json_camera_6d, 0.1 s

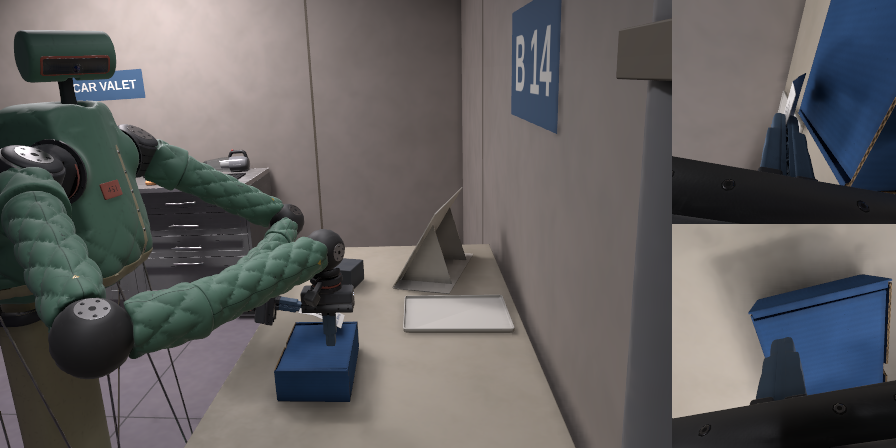R -11 255 1236, 7 96 26, -99 3 14, 0. L -83 212 1427, 98 14 -11, -11 95 28, 0. Base. Camera 1497, -7 -97 -25
{"right": {"position": [-0.011, 0.255, 1.236], "rotation": [-0.122, 0.262, -0.957, -0.990, 0.034, 0.136], "gripper": 0.000}, "left": {"position": [-0.083, 0.212, 1.427], "rotation": [-0.141, 0.263, -0.955, -0.106, 0.955, 0.278], "gripper": 0.000}, "base": [0.000, 0.000, 0.000]}

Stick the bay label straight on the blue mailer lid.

{"right": {"position": [-0.011, 0.255, 1.236], "rotation": [-0.122, 0.262, -0.957, -0.990, 0.034, 0.136], "gripper": 0.000}, "left": {"position": [-0.087, 0.226, 1.377], "rotation": [-0.122, 0.256, -0.959, -0.105, 0.957, 0.269], "gripper": 0.000}, "base": [0.000, 0.000, 0.000]}
